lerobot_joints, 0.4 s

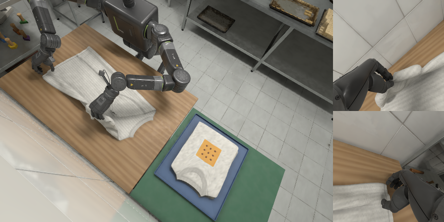R joints -51 145 51 105 68 -73 107, 575 -231 55, 4 -3 -100, 82 -57 5, 45, tips 14 17 123, 22 77 126, 3 76 126, -12 77 122, -27 79 109. L joints 98 56 -78 104 60 -61 42, 612 236 128, 22 -4 -97, -96 19 -23, 0, tips 16 -38 125, 23 -51 126, 6 -50 125, -13 -47 122, -28 -49 110. Torso joints 186. Base. Camera 751 639 945, -40 -14 -91, -55 82 11
{"right_j1.pos": -51.0, "right_j2.pos": 144.7, "right_j3.pos": 51.1, "right_j4.pos": 104.5, "right_j5.pos": 67.7, "right_j6.pos": -72.5, "right_j7.pos": 107.4, "right_grip.pos": 46, "right_thumb_x.pos": 14.1, "right_thumb_y.pos": 17.0, "right_thumb_z.pos": 123.3, "right_index_x.pos": 22.0, "right_index_y.pos": 77.0, "right_index_z.pos": 126.2, "right_middle_x.pos": 3.4, "right_middle_y.pos": 76.1, "right_middle_z.pos": 125.9, "right_ring_x.pos": -12.4, "right_ring_y.pos": 76.8, "right_ring_z.pos": 121.6, "right_little_x.pos": -27.1, "right_little_y.pos": 78.7, "right_little_z.pos": 108.9, "left_j1.pos": 97.9, "left_j2.pos": 56.0, "left_j3.pos": -78.0, "left_j4.pos": 103.5, "left_j5.pos": 60.4, "left_j6.pos": -61.0, "left_j7.pos": 41.7, "left_grip.pos": 0, "left_thumb_x.pos": 15.9, "left_thumb_y.pos": -38.2, "left_thumb_z.pos": 124.8, "left_index_x.pos": 22.7, "left_index_y.pos": -51.2, "left_index_z.pos": 126.0, "left_middle_x.pos": 6.4, "left_middle_y.pos": -49.5, "left_middle_z.pos": 125.4, "left_ring_x.pos": -12.6, "left_ring_y.pos": -47.2, "left_ring_z.pos": 121.8, "left_little_x.pos": -27.6, "left_little_y.pos": -49.2, "left_little_z.pos": 109.6, "t1.pos": 186.0, "forward.pos": 0.0, "left.pos": 0.0, "turn_left.pos": 0.0}

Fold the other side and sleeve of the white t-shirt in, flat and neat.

{"right_j1.pos": -54.7, "right_j2.pos": 146.2, "right_j3.pos": 52.0, "right_j4.pos": 101.5, "right_j5.pos": 67.5, "right_j6.pos": -73.6, "right_j7.pos": 109.9, "right_grip.pos": 46, "right_thumb_x.pos": 15.0, "right_thumb_y.pos": 17.5, "right_thumb_z.pos": 124.3, "right_index_x.pos": 20.9, "right_index_y.pos": 75.8, "right_index_z.pos": 125.5, "right_middle_x.pos": 4.4, "right_middle_y.pos": 76.1, "right_middle_z.pos": 124.8, "right_ring_x.pos": -12.4, "right_ring_y.pos": 76.8, "right_ring_z.pos": 121.6, "right_little_x.pos": -27.5, "right_little_y.pos": 78.1, "right_little_z.pos": 109.1, "left_j1.pos": 97.9, "left_j2.pos": 56.1, "left_j3.pos": -78.0, "left_j4.pos": 103.5, "left_j5.pos": 60.4, "left_j6.pos": -60.9, "left_j7.pos": 41.7, "left_grip.pos": 0, "left_thumb_x.pos": 19.3, "left_thumb_y.pos": -72.2, "left_thumb_z.pos": 107.7, "left_index_x.pos": 18.2, "left_index_y.pos": -29.4, "left_index_z.pos": 115.6, "left_middle_x.pos": 5.2, "left_middle_y.pos": -40.2, "left_middle_z.pos": 120.1, "left_ring_x.pos": -12.6, "left_ring_y.pos": -47.4, "left_ring_z.pos": 121.7, "left_little_x.pos": -27.5, "left_little_y.pos": -49.2, "left_little_z.pos": 109.6, "t1.pos": 186.2, "forward.pos": 0.0, "left.pos": 0.0, "turn_left.pos": 0.0}
